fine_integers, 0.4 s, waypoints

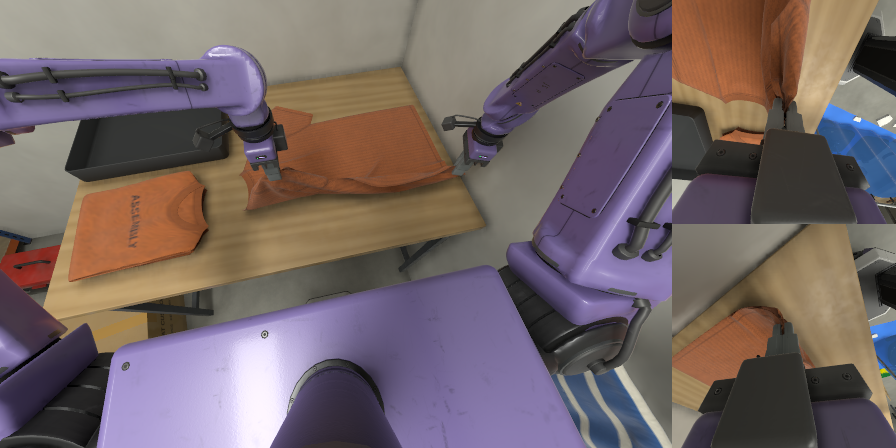R 424 -431 912, 1 0 -100, -93 37 -1, 3. L 440 60 1011, 1 0 -100, -100 -1 -1, 8. Base. Head -12 66. Camera 108 -13 1424, 40 -8 -91, -21 -98 0
42406,-43091,91199,-17613,25965,-57,349,44037,5978,101134,-22218,22089,-120,760,0,0,0,-2082,11529

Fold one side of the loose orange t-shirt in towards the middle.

39807,-43363,90761,-19896,24538,300,45,37913,6389,99910,-22565,22293,466,539,-22,0,1,-2077,11518
